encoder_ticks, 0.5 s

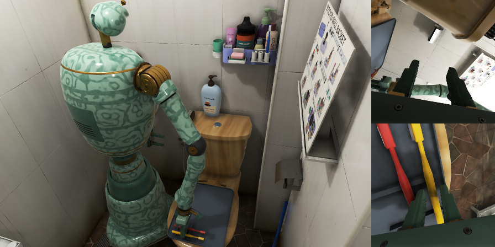R joints 8 40 -111 54 25 -20 -15, -79 -410 30, -30 -10 -95, -90 -28 32, 24. L joints 6 6 -36 45 151 -77 160, 263 -31 215, 16 -99 1, 26 5 96, 45. Torso joints 324. Base. Camera -608 -885 1228, 64 49 -60, 56 -83 -7
2140,2502,786,2663,2335,1816,1876,24,2120,2118,1637,2565,3769,1176,3872,45,324,0,0,2048

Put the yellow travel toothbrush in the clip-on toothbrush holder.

2140,2501,786,2662,2336,1816,1876,0,2121,2118,1637,2565,3770,1176,3872,45,324,0,0,2048
